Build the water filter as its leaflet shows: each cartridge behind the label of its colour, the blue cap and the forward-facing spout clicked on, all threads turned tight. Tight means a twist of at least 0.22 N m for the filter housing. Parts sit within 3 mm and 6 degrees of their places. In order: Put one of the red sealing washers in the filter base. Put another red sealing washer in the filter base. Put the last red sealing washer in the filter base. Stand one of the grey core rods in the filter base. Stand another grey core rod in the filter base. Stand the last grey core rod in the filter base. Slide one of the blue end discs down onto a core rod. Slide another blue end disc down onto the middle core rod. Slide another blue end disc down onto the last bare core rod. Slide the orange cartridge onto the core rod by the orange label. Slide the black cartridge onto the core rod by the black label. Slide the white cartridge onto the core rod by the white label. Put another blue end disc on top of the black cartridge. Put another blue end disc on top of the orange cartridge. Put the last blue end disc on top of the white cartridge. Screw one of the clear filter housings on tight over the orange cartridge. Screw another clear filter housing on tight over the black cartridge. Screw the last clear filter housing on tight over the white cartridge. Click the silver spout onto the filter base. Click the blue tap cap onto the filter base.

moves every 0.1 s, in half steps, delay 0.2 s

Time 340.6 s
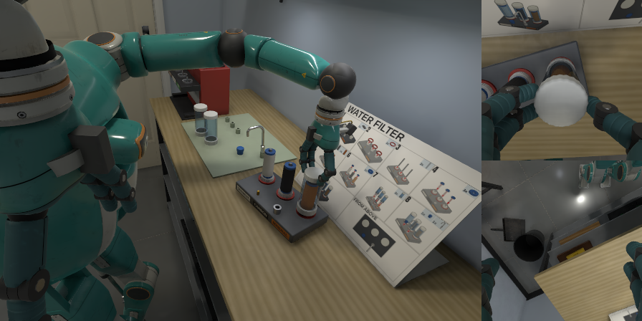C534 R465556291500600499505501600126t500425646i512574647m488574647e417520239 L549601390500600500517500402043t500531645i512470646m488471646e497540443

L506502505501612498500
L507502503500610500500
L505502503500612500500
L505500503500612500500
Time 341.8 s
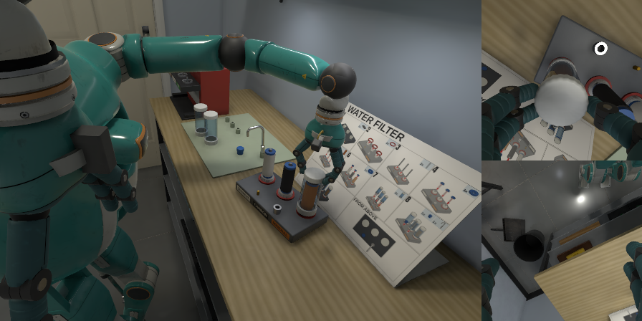C534 R465556292500600499505501600126t500425646i512574647m488574647e417520239 L550601391500600500417500556044t500532645i512469646m488471647e497542443

L500502500t500504500i500496500m500496500
Lt500505500i500495500m500493500
Lt500503500i500497500
Lm500496500
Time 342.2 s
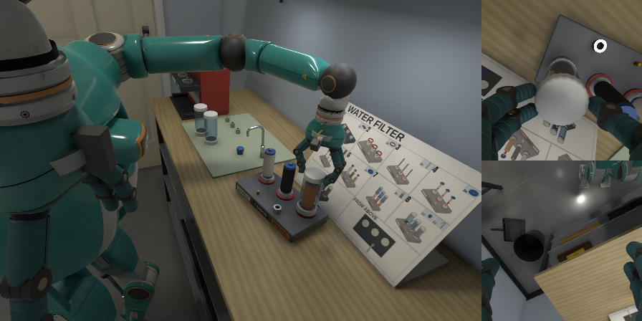C534 R465556292500600499505501600126t500425646i512574647m488574647e417520239 L550601391500600500418500558052t500536645i512466646m488468647e497542443

hold
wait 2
L500500500500454500500
L500500500500408500500e500490500
L500498500500388500500
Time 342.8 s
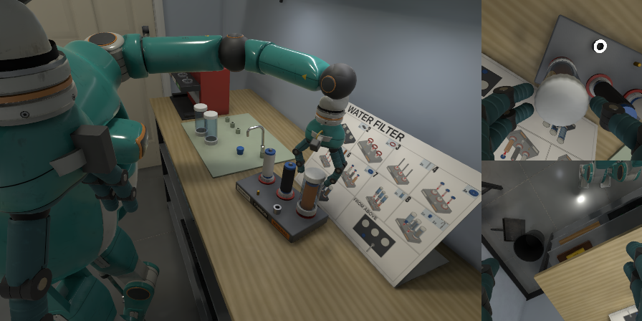C534 R465556292500600499505501600126t500425646i512574647m488574647e417520239 L550601391500600500418500558057t500538645i512463646m488463647e497543443

L500498500500388500500
L500498500500388500500
L500500500500390500500
L500500500500388500500
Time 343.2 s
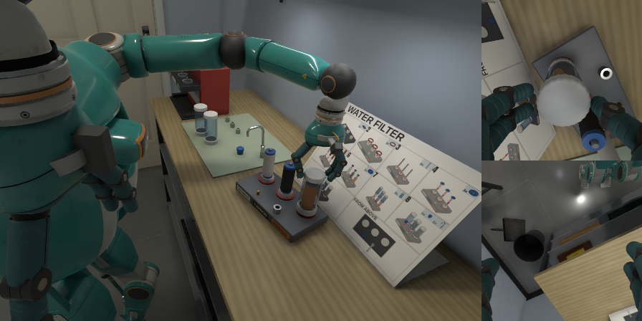C534 R465556292500600499505501600126t500425646i512574647m488574647e417520239 L550601391500600500401500487057t500538645i512463646m488463647e497541443

L500500500498388499500
L500500500498388499500
L500500500499388502500
L500500500499388502500
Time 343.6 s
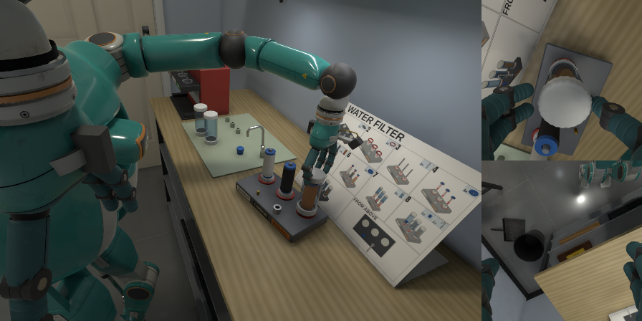C534 R465556292500600499505501600126t500425646i512574647m488574647e417520239 L550601391500600500442500419057t500538645i512463646m488463647e497540443

L500500500500388500500
L500500500500388500500
L500500500500388500500
L500500500500388500500
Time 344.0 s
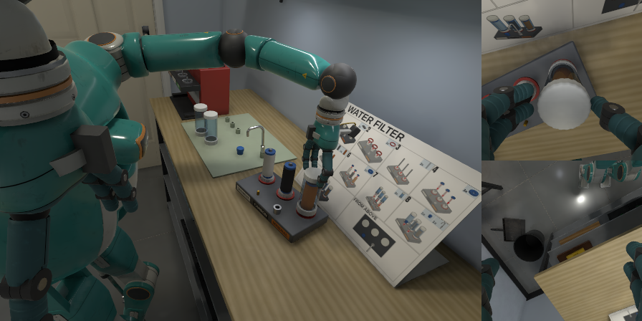C534 R465556292500600499505501600126t500425646i512574647m488574647e417520239 L550601391500600500520500402057t500538645i512463646m488463647e497540443

L500500500500388500500e499488497
L500500500500388500500
L500498500500388500500
L500500500499388502500
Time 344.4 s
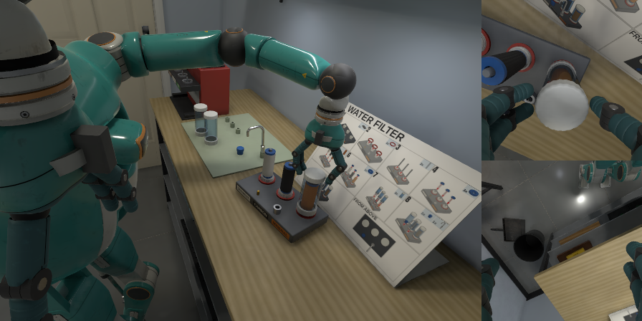C534 R465556292500600499505501600126t500425646i512574647m488574647e417520239 L550601391500600500585500448057t500538645i512463646m488463647e497539443

L500500500497388501500
L500500500500388500500
L500500500500388500500
L501500498500388500500
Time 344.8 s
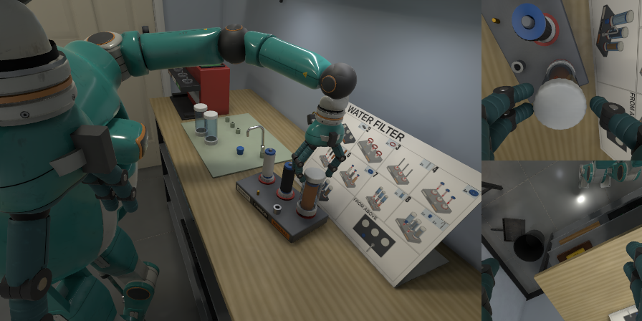C534 R465556292500600499505501600126t500425646i512574647m488574647e417520239 L550601391500600500596500528057t500538645i512463646m488463647e497537443

L500500500500388500500
L500500500500388500500
L500500500499390502500t500496500i500504500m500504500
L500500500499390502500t500495500i500505500m500505500
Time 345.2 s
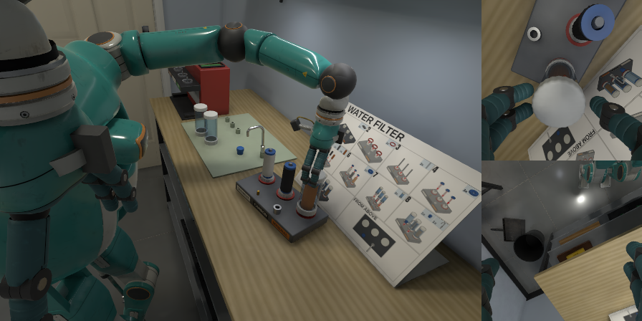C534 R465556292500600499505501600126t500425646i512574647m488574647e417520239 L550601391500600500544500590057t500538645i512463646m488463647e496536442

L500500500500396500500t500495500i500505500m500505500
L500500500500432500500t500495500i500505500m500505500
Lt500495500i500499500m500505500
Lt500501500i500499500m500505500
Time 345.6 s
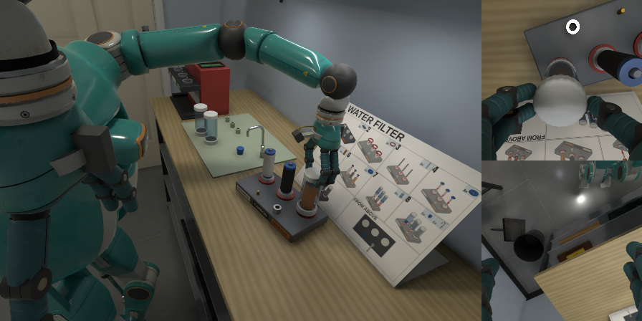C534 R465556292500600499505501600126t500425646i512574647m488574647e417520239 L550601391500600500467500594050t500534645i512467647m488467647e496534441

Lt500496499i500503499m500503499
Lt500487497i500511498m500510498
Lt500478493i500518496m500516495
Lt500476492i500519496m500518495
Lt500476492i500519495m500519495
L500500500500524500500
L500500500501568498500
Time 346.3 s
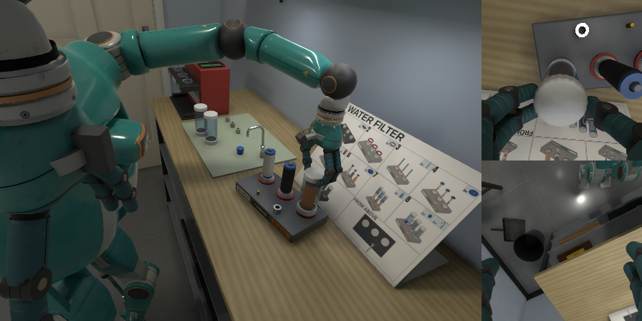C534 R465556292500600499505501600126t500425646i512574647m488574647e417520239 L550601391500600500457500590043t500531645i512469646m488471646e496534441

L500500500501600498500
L499500502500610500500
L499500502500610500500
L499500502502610501500
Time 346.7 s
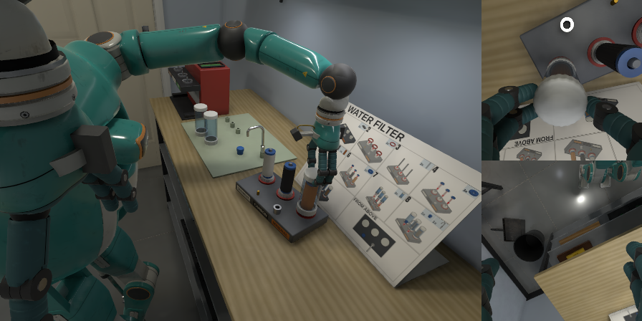C534 R465556292500600499505501600126t500425646i512574647m488574647e417520239 L550601390500600500498500600043t500530645i512469646m488471646e496535442

L498500504503612499500
L498500504501614498500
L497500505500612500500
L499500506502612501500
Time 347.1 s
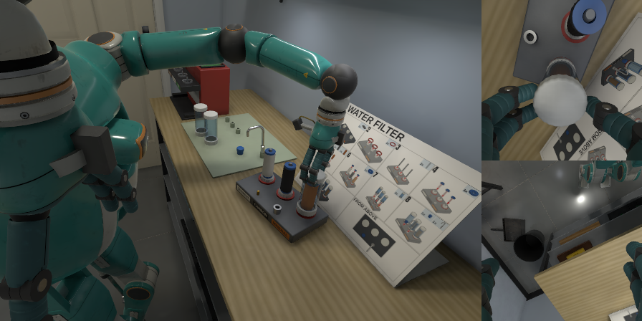C534 R465556291500600499505501600126t500425646i512574647m488574647e417520239 L550601390500600500572500570043t500530645i512469646m488471646e497537442

L499500506503612499500e499498502
L498500508501610498500
L500500509501610498500
L502500510501612498500
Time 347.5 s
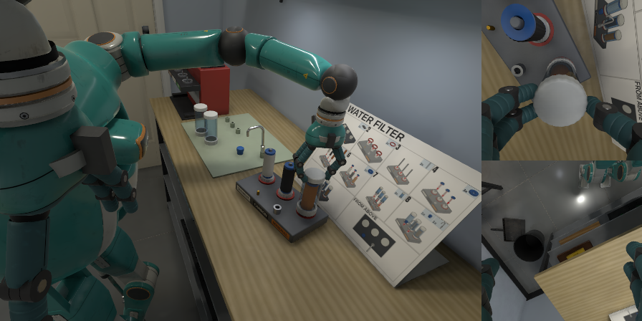C534 R465556291500600499505501600126t500425646i512574647m488574647e417520239 L550601390500600500600500494043t500530645i512469646m488471646e497538442

L503500508501612498500
L505500509501610498500
L505500509501610498500
L505500509501610498500
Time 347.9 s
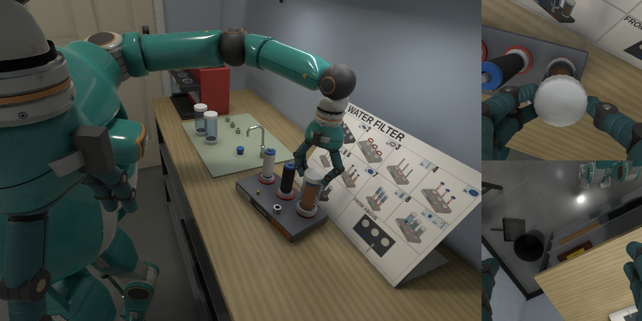C534 R465556291500600499505501600126t500425646i512574647m488574647e417520239 L549602390499600499563500423043t500531645i512469646m488471646e497539443

L506500507501612498500
L507500508501612498500
L506500505499612497500
L506500505499612497500
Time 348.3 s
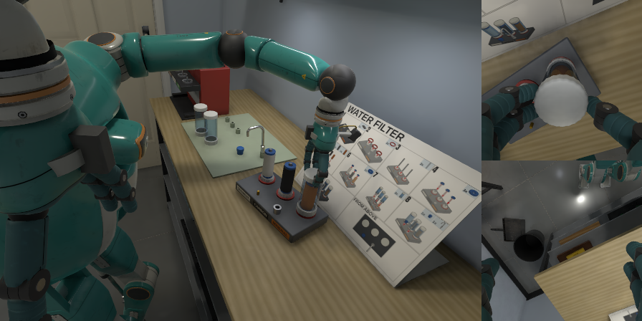C534 R465555292500600499505501600126t500425646i512574647m488574647e417520239 L549602390499600500487500401043t500531645i512470646m488471646e497540443

L507500503501610498500
L507500503501612498500
L506500501500612500500
L504500500500610500500
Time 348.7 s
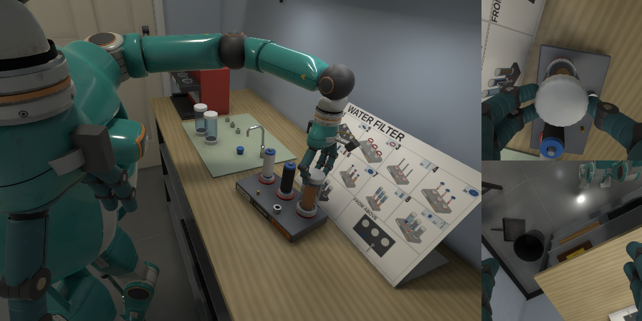C534 R465555292500600499505501600126t500425646i512574647m488574647e417520239 L549602391500600500418500443043t500531645i512470646m488472646e497541443

L504500500501612498500
L504500500499612497500
L503500499500586500500t500487497i500509498m500509498
L502500501500544500500t500501500i500501500m500501500
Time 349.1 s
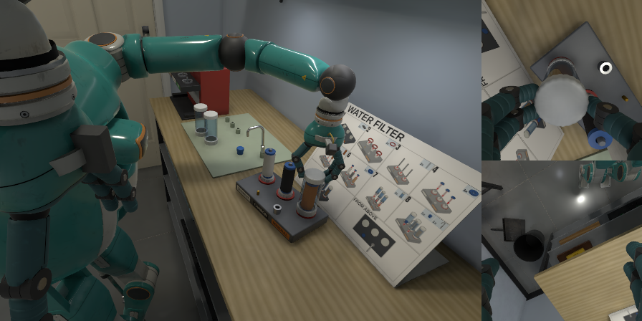C534 R465556292500600499505501600126t500425646i512574647m488574647e417520239 L550602391500600500402500521043t500531645i512470646m488472646e497542443

Lt500502500i500499500m500499500
L500500500t500502500i500498500m500497500
Lt500503500i500496500m500496500
Lt500505500i500495500m500493500
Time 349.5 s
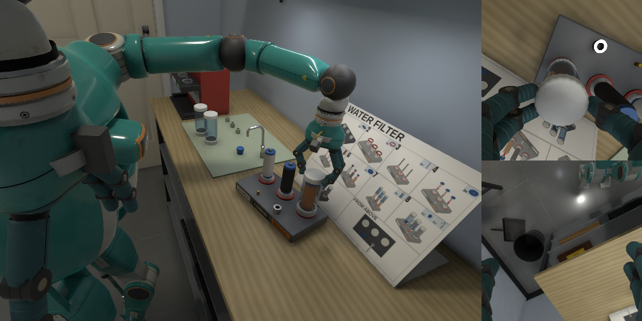C534 R465556292500600499505501600126t500425646i512574647m488574647e417520239 L550602391500600500418500558047t500533645i512468646m488471647e497543443

Lt500504500
hold
hold
hold
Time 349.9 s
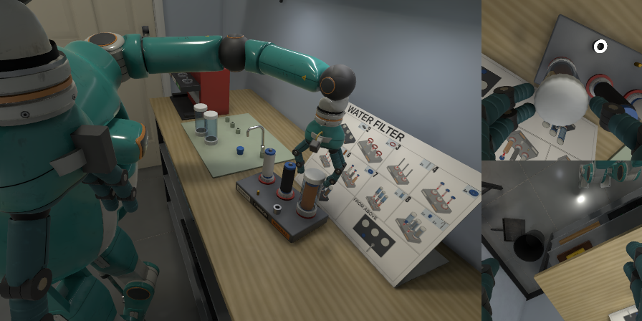C534 R465556292500600499505501600126t500425646i512574647m488574647e417520239 L550602391500600500418500557057t500538645i512464646m488464647e497543443

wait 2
L500500500500458500500
L500500500500416500500
L500500500500398500500
L500500500500398500500e498490499
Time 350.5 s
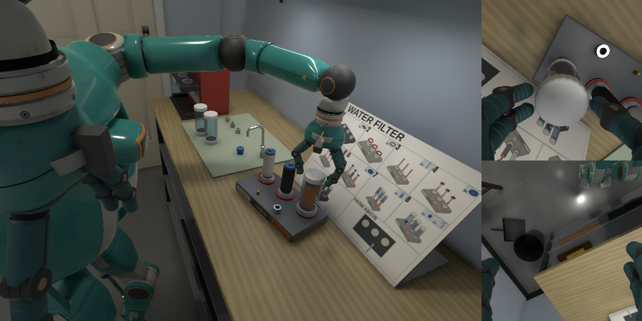C534 R465556292500600499505501600126t500425646i512574647m488574647e417520239 L550602391500600500408500539058t500538645i512463646m488463647e497543443

L500500500500398500500
L500498500500396500500
L500500500498398499500
L500500500498398499500
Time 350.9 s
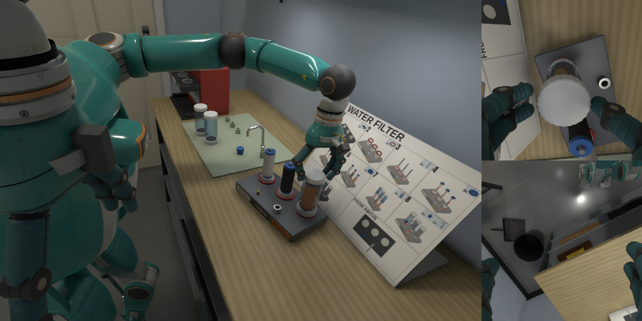C534 R465555292500600499505501600126t500425646i512574647m488574647e417520239 L550602391500600501406500466058t500538645i512463646m488463647e497541443

L500500500499398502500
L500500500499396502500
L500500500500398500500
L500500500500398500500
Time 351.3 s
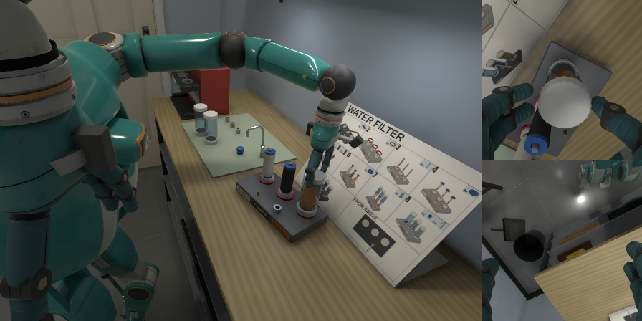C534 R465556292500600499505501600126t500425646i512574647m488574647e417520239 L550602391500600500456500410058t500538645i512463646m488463647e497541443

L500500500500398500500
L500500500500398500500
L500500500500398500500
L500500500500398500500t500496500i500504500m500504500
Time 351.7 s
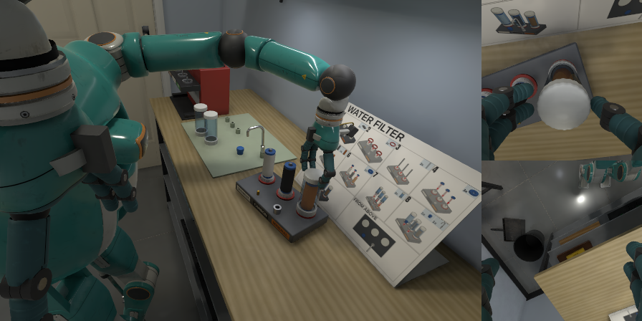C534 R465556292500600499505501600126t500425646i512574647m488574647e417520239 L550602391500600500529500404058t500538645i512463646m488463647e497540443

L500500500500396500500t500495500i500505500m500505500
L500500500500404500500m500505500
L500500500500440500500t500495500i500505500m500505500
L500500500500476500500t500496500i500504500m500505500
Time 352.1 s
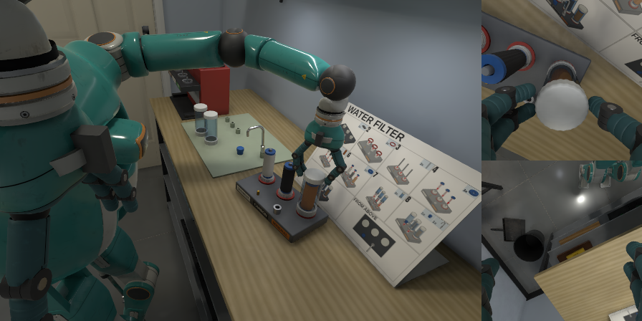C534 R465556292500600499505501600126t500425646i512574647m488574647e417520239 L550602391500600500586500450051t500535645i512466646m488467647e497539443

Lt500501500i500504500m500501500
Li500504500
Lt500496499i500502500m500504499
Lt500485497i500509498m500511498
L502500501500508500500t500477494i500516496m500518496
L500500500500546500500t500476493i500518495m500520495
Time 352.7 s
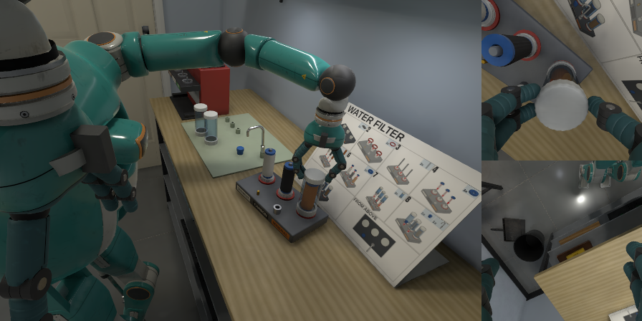C534 R465555292500600499505501600126t500425646i512574647m488574647e417520239 L550602391500600501594500467047t500534645i512471646m488468647e497539443

L499500502500588500500t500476493i500519495m500521495
L499500502500608500500e499498502
L497500501500612500500t500476492
L497500501500612500500t500475492i500517495m500519495
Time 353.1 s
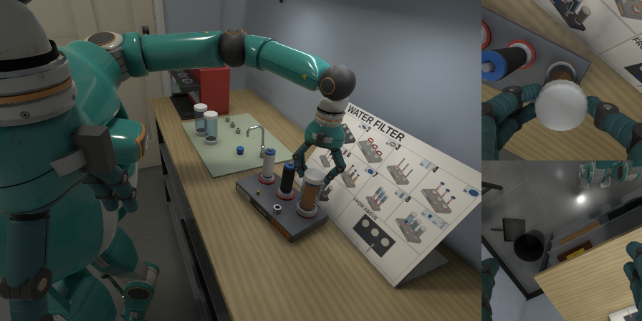C534 R465556292500600499505501600126t500425646i512574647m488574647e417520239 L550602391500600500579500438043t500531645i512472646m488470647e497540443

L497500501500608500500
L496500503502580501500
L496500505502546501500
L496500505502530501500
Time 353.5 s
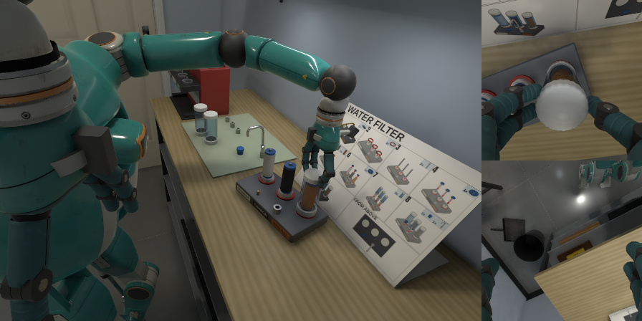C534 R465556292500600499505501600126t500425646i512574647m488574647e417520239 L550602390500600499509499400043t500532645i512473646m488470647e497540443

L496500505500526500500
L497500505500526500500
L497500505502526501500
L497500505502526501500
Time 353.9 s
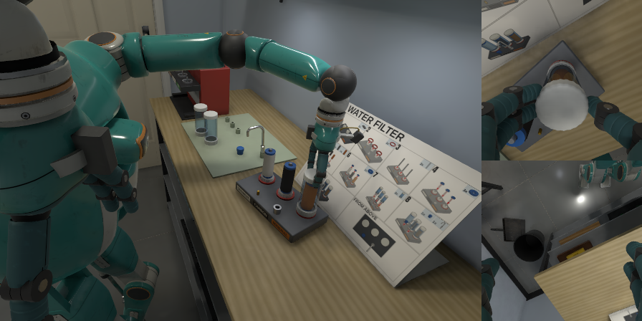C534 R465556291500600499505501600126t500425646i512574647m488574647e417520239 L550602390500600500481500402043t500532645i512473646m488470647e497540443

L497500507502526501500
L497500507502526501500
L497500507502526501500
L497500507500528500500
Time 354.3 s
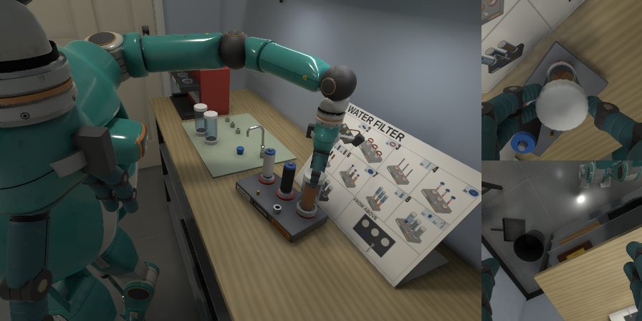C534 R465556291500600499505501600126t500425646i512574647m488574647e417520239 L550602390500600499462500408043t500532645i512473646m488470647e497541443

L497500507500526500500
L497500507502520501500
L499500502500498500500
hold
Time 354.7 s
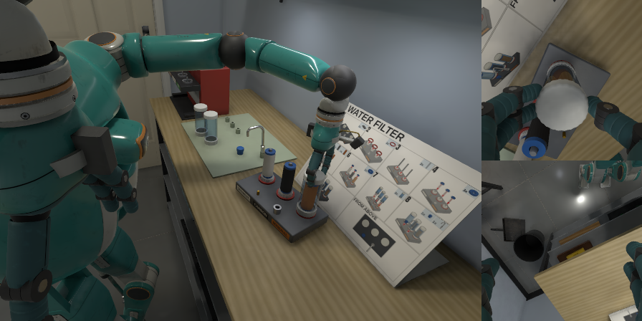C534 R465556291500600499505501600126t500425646i512574647m488574647e417520239 L550602390500600499445499417043t500532645i512473646m488470647e497541443

hold
hold
hold
Lt500478494i500515496m500516496
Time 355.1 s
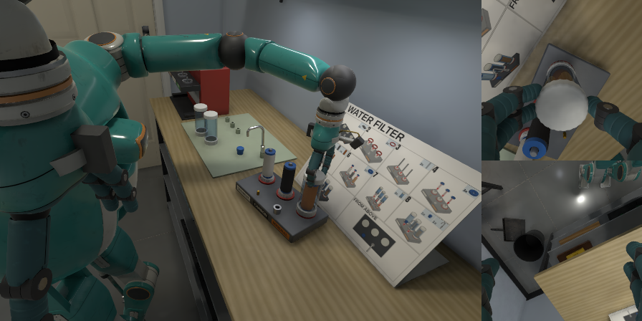C534 R465556292500600499505501600126t500425646i512574647m488574647e417520239 L550602390500600499445499416043t500532645i512473646m488470647e497541443

Lt500491498i500506499m500507499
Lt500501500i500499500m500499500
Lt500502500i500498500m500498500
Lt500503500i500497500m500497500
Lt500503500i500496500m500496500
Lt500506500i500492500m500494500
hold
Lt500502500
hold
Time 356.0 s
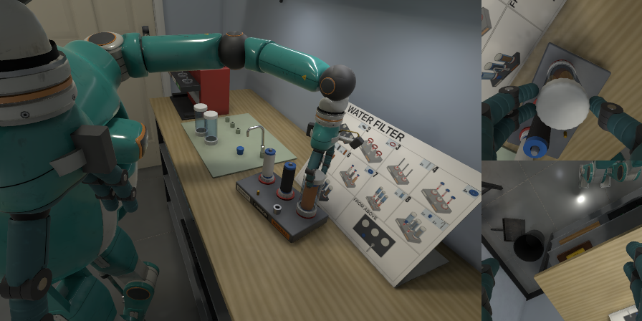C534 R465556292500600499505501600126t500425646i512574647m488574647e417520239 L550602390500600499445499416054t500537645i512467647m488465647e497541443

L500498500t500499500
L496478503500498500500
L491454509500494500500t500502500i500497500m500497500
L480440528500484500500t500504500i500495500m500495500
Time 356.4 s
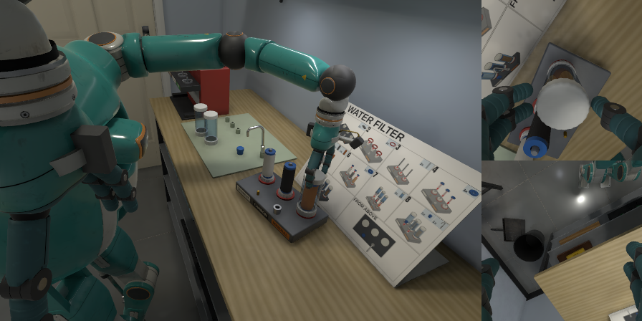C534 R465556292500600499505501600126t500425646i512574647m488574647e417520239 L550602390500600499446499416059t500539645i512463647m488462647e497541443

L464440549500472500500
L449448571500460500500
L437464587499452502500
L431480595499446502500
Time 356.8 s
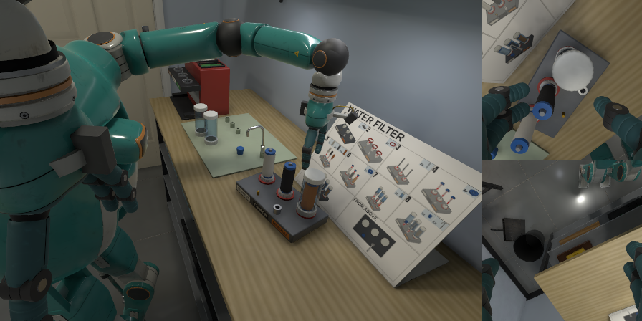C534 R465556292500600499505501600126t500425646i512574647m488574647e417520239 L544589398501600499459500409067t500543645i512459647m488458647e495535451

L427492598499444502500
L427502598501444503500
L426506600501444503500
L426508600501444503500e419488588
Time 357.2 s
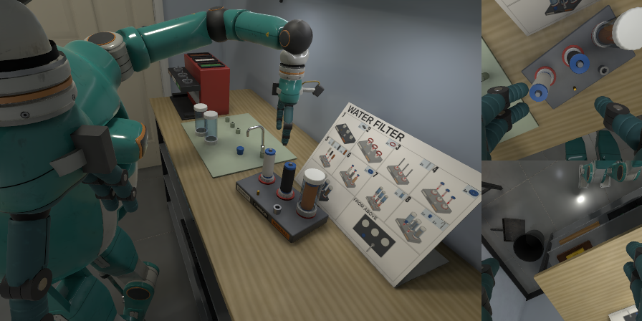C534 R465556292500600500505500600126t500425646i512574647m488574647e417520239 L529585418502600499498499400068t500543645i512458647m488458647e484530474

L428508601499442502500e408484583
L426510600499444502500e404486572
L426508600499444502500e396490566
L429508599501444503500e394492556
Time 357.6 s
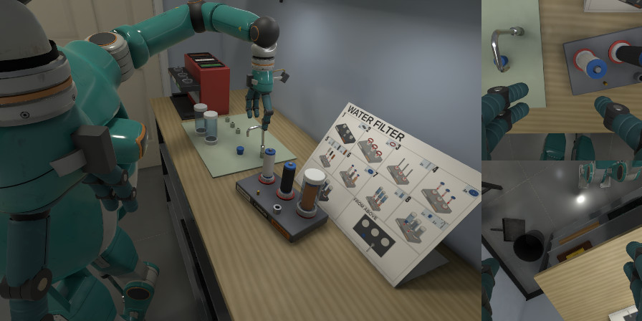C534 R465556292500600500505500600126t500425646i512574647m488574647e417520239 L514587439502600500539499408068t500543645i512458647m488458647e467528494

L429506599501444503500e388486545
L427510598499444502500
L427508598499444502500
L429510599501446503500
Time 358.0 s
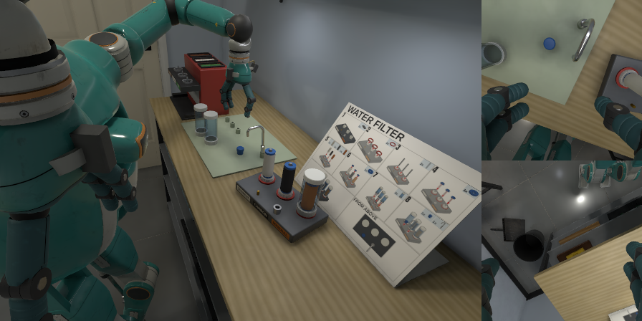C534 R465556292500600500505500600126t500425646i512574647m488574647e417519239 L498589461501600500573500432068t500543645i512458647m488458647e443525506

L429516599501446503500
L433530590500448500500
L440544580500454500500e418494492
L458550556502470501500
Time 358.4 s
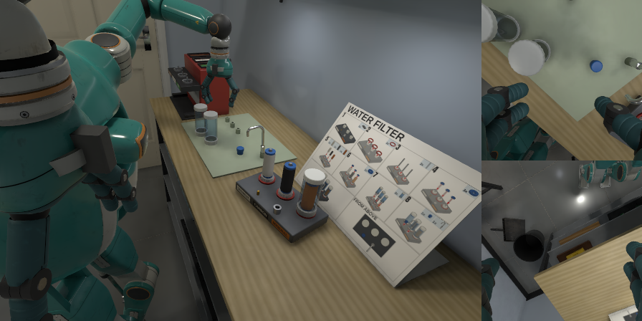C534 R465556292500600499505501600126t500425646i512574647m488574647e417519239 L482592481500600500594500467068t500543645i512458646m488458647e417522510

L479548530502484501500
L492532512
L498512504500498500500
hold
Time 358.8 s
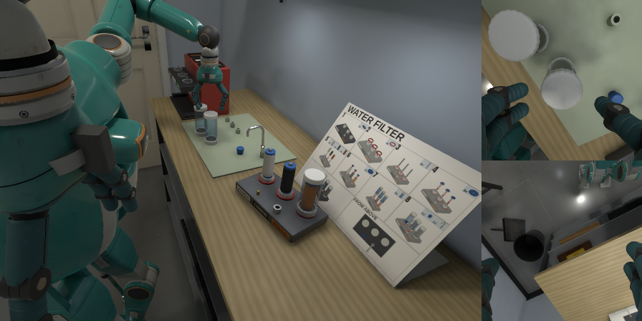C534 R465555292500600499505501600126t500425646i512574647m488574647e417520239 L474602492500600500599500486068t500543645i512458646m488458647e406521509

hold
L502516496
L503530493
L503534495
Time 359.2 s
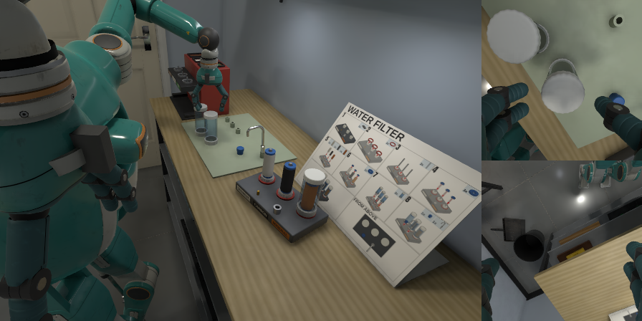C534 R465555292500600499505501600126t500425646i512574647m488574647e417520239 L474603492500600500599500487068t500543645i512458646m488458647e406521509

L501530498
L498518499
hold
L500500500
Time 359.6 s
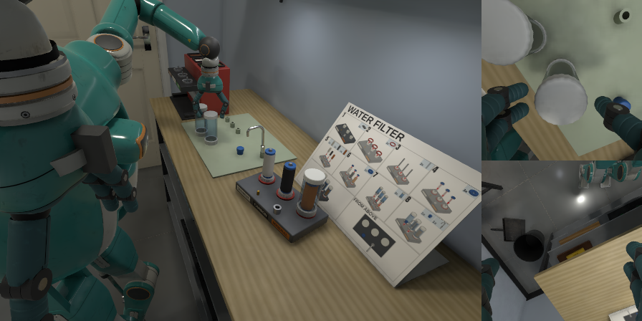C534 R465556292500600499505501600126t500425646i512574647m488574647e417520239 L475610491500600500599500486068t500543645i512458646m488458647e409521509

Lt500496500i500504500m500504500
Lt500495500i500505500m500505500
Lt500495500i500505500m500505500
Lt500495500i500505500m500505500
Lt500495500i500505500m500505500
